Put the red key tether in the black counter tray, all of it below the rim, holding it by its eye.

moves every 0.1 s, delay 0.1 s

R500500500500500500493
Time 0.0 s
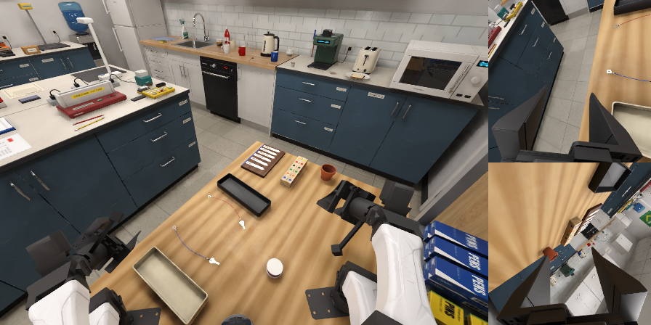C541 R568633349475551583413450504075 L413636335500559581571557458075

R493502503499499499500
R482506507498496498488
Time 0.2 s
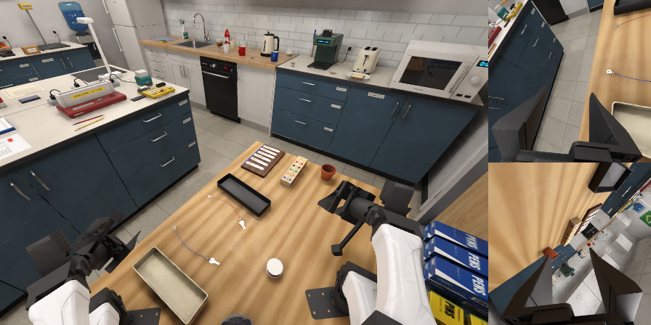C541 R567633349475551582413450504068 L413636335500559581571557458075

R465503517499492495500
R448496528501488491486
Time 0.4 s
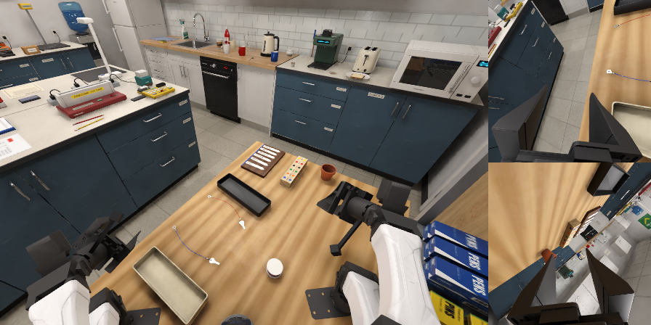C541 R560634350468552579412452497045 L413636335500559581571557458075

R437493537503487489500
R431492545504487487490
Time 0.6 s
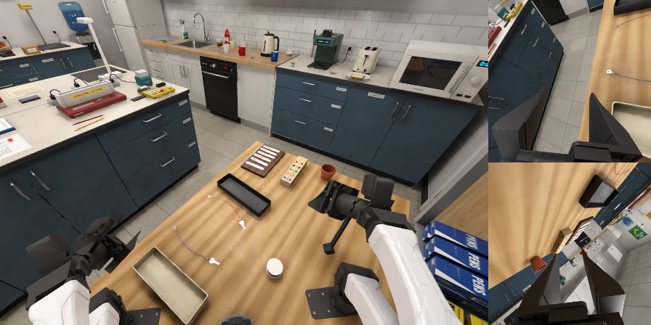C541 R552635352462555574412454488042 L413636335500559581571557458075

R429489551507488485500
R425487554510487484495
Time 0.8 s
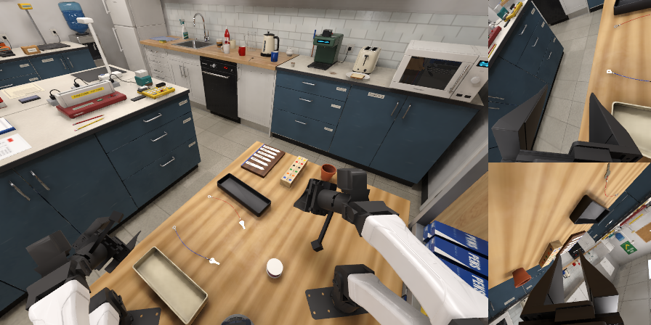C541 R540636356457559568411460479032 L413636335500559581571557458075

R423491553509485483500
R422494549508484484500
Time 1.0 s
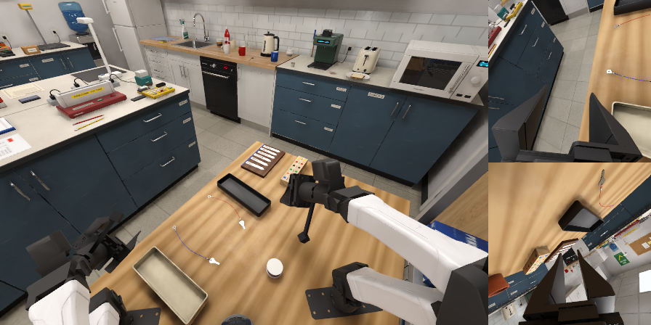C541 R528637361455562565411467470027 L413636335500559581571557458075

R423497546507482484500
R425501540505480483500
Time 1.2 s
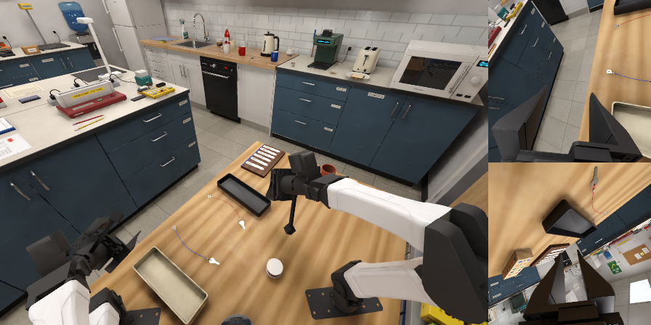C541 R517637367454564561412474461027 L413636335500559581571557458075

R424504535503478484500
R421506529501475484500
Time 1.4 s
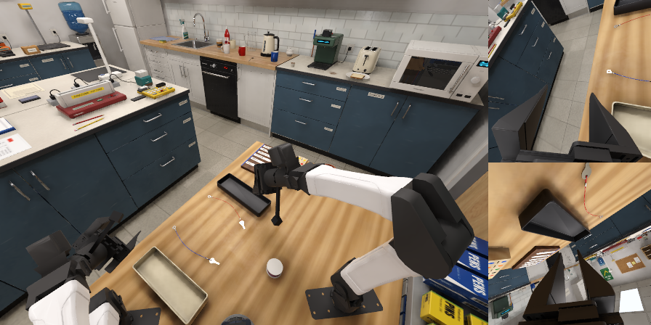C541 R505636373452566558415480452027 L413636335500559581571557458075

R419508525500473484500
R419511523499473483500
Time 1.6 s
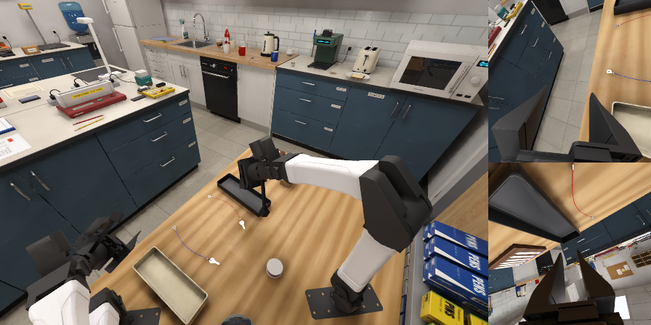C541 R489636380448568552421486440027 L413636335500559581571557458075

R420514522498473482500
R422517522497474481500
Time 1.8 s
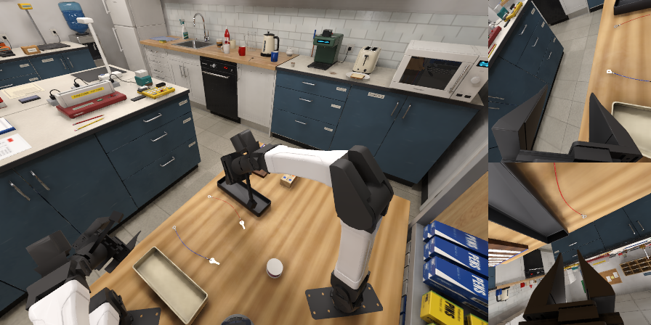C541 R479636383447570549426490434027 L413636335500559581571557458075

R433524517496476482500
R449532509495480483500
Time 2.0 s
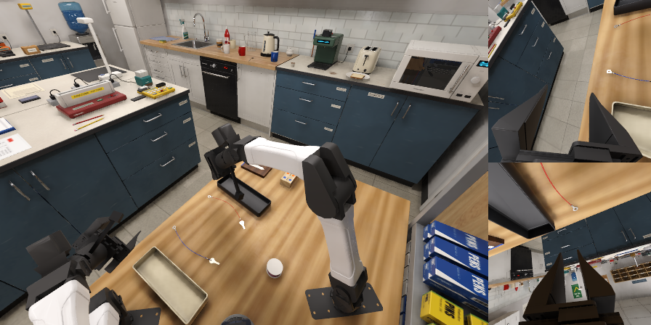C541 R465635390445571545433495426027 L413636335500559581571557458075

R467541501495486484500
R481548498496492487500
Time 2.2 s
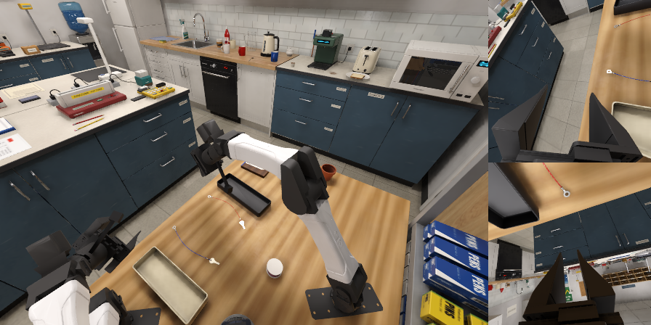C541 R457637392445573541438498421027 L413636335500559581571557458075

R489551496496496489500
R494552495496499492500
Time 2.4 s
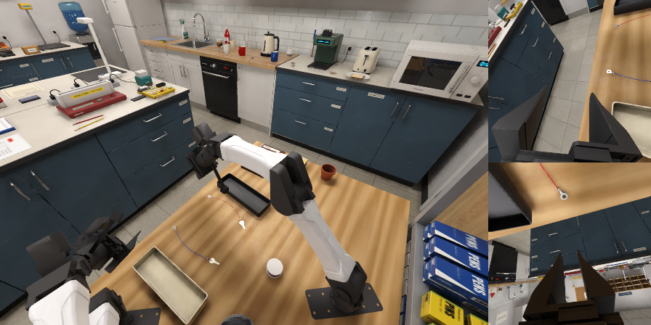C541 R455643392448576538440499420027 L413636335500559581571557458075

R496544496497501494500
R497531499
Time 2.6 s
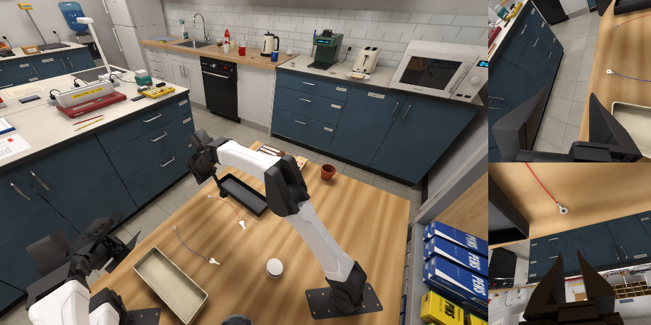C541 R455649391450579536441499420027 L413636335500559581571557458075

hold
hold
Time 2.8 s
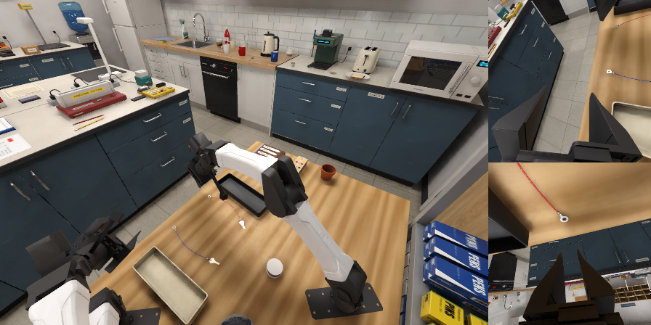C541 R455651391451579536440500420027 L413636335500559581571557458075

R498514500
R502509497502499500500
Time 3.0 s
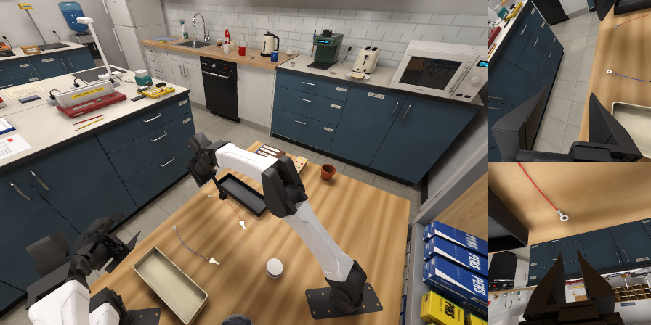C541 R455650391451579537440500420027 L413636335500559581571557458075

R506503493505498501500
R512497487506498502500
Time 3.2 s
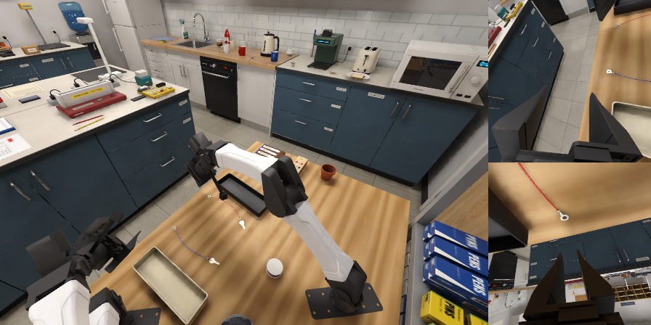C541 R455654391451579536440500420027 L413636335500559581571557458075

R516482483
R510467488
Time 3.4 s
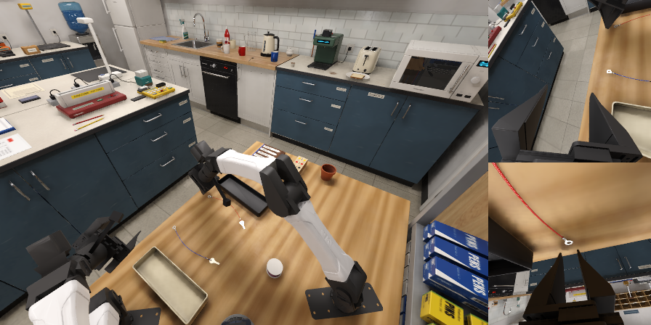C541 R460659387454582534441500420027 L413636335500559581571557458075

R507468491509498506500
R503488495507498504500
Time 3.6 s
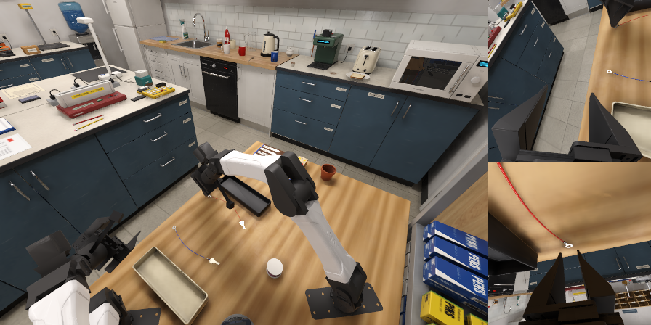C541 R462655384452580536441501419027 L413636335500559581571557458075

R501511496504498500500
R501527496501499498500
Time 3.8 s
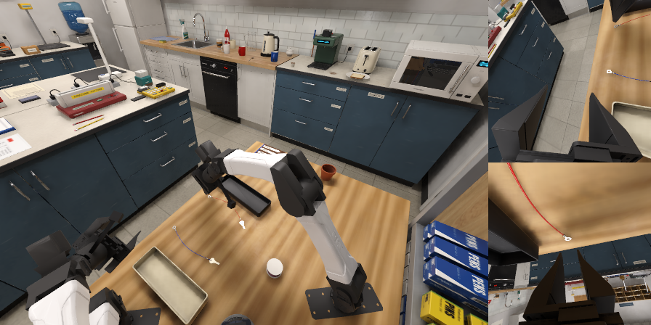C541 R462654384451579537441502419027 L413636335500559581571557458075

R502532496500499496500
R500529498500499497500
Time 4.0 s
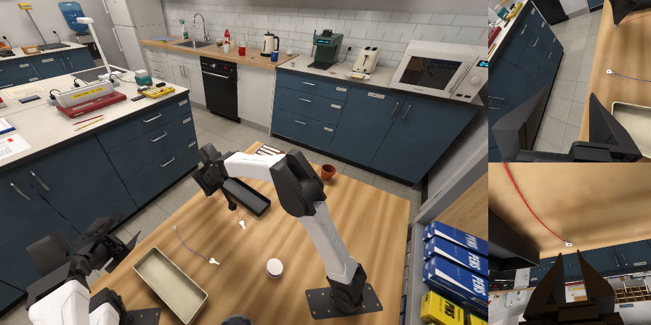C541 R463657383452579537441502419027 L413636335500559581571557458075

R500528499
R501528498
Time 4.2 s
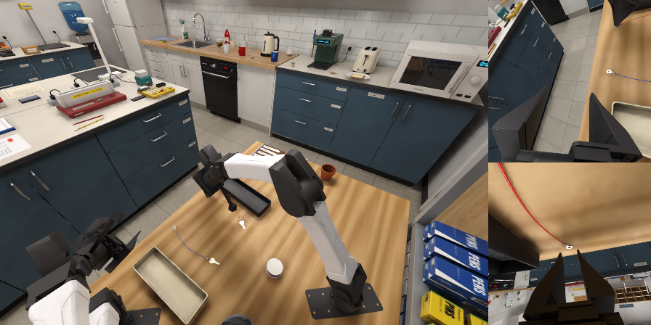C541 R463658383451579537441502419027 L413636335500559581571557458075

R503528497
hold
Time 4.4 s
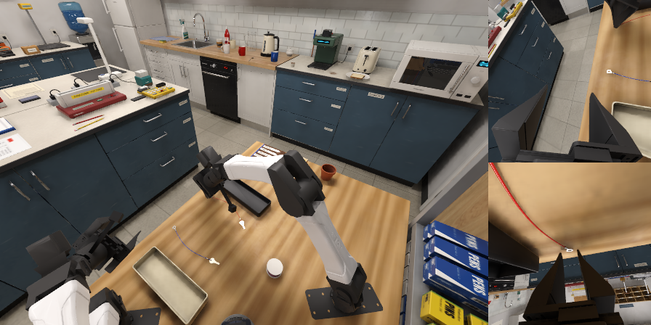C541 R463660383452579537441502419027 L413636335500559581571557458075

hold
hold
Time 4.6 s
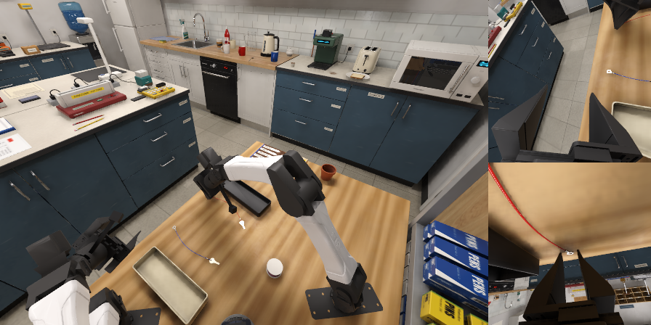C541 R463660383452579537441502419027 L413636335500559581571557458075

R498502498499499500500
R495488499498500502500
R493491499497500501500
R491497499
R490506498
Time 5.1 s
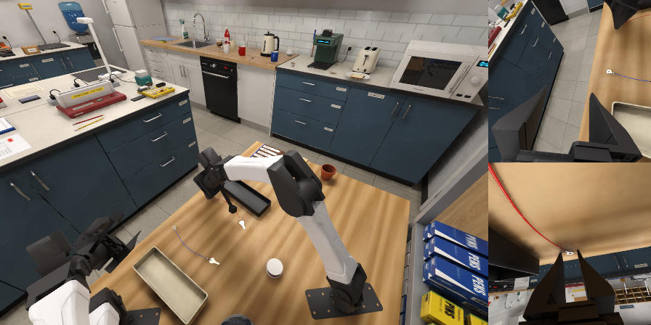C541 R463659383451579537441501419027 L413636335500559581571557458075

R493520496497500499500
R497529493
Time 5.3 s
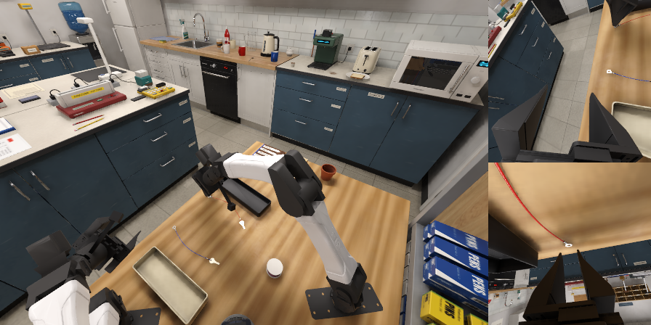C541 R461657384450578538441501419027 L413636335500559581571557458075

R498531492496500498500
R498527493
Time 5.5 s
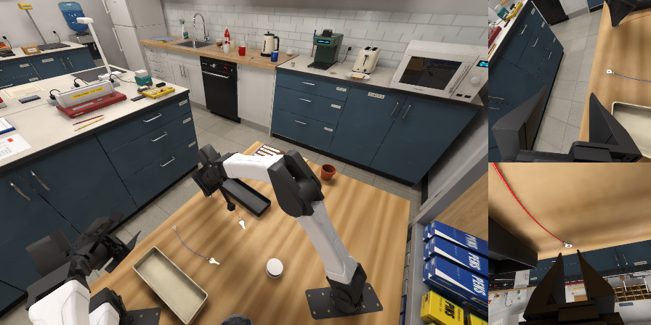C541 R461660384452580536441501419027 L413636335500559581571557458075

R498522493497500499500
hold
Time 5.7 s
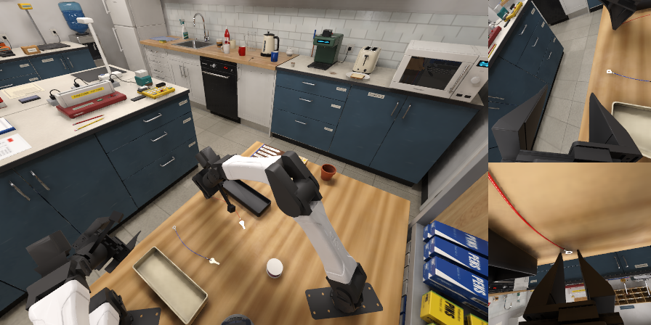C541 R461660384452580536441501419027 L413636335500559581571557458075

hold
R498521494497500499497
hold
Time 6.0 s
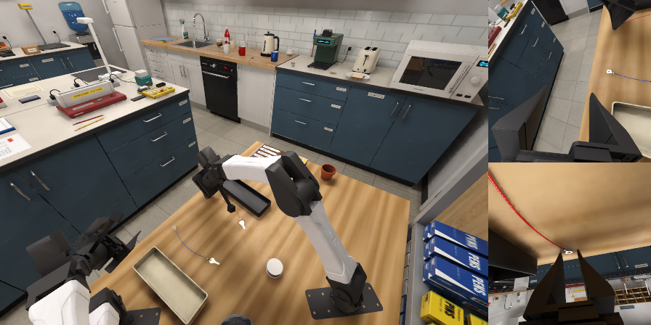C541 R461660384452580537441501419025 L413636335500559581571557458075

R499521493497500499497
hold
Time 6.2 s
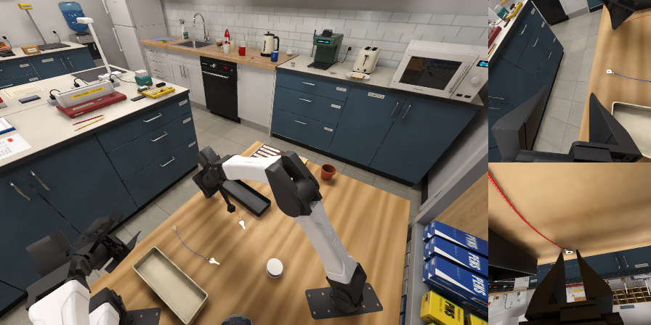C541 R461660384451579537441501419021 L413636335500559581571557458075

R499521492497500499497
hold
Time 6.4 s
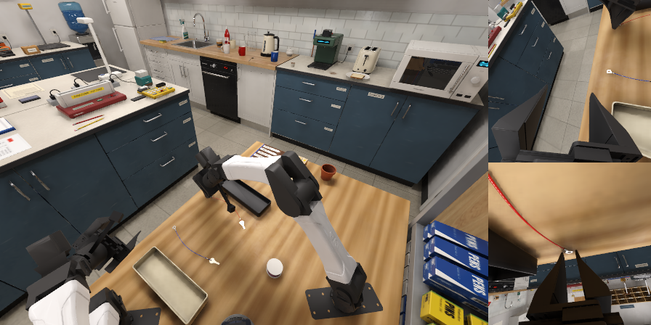C541 R461660384451579537441501419018 L413636335500559581571557458075

R499521492496500499497
hold
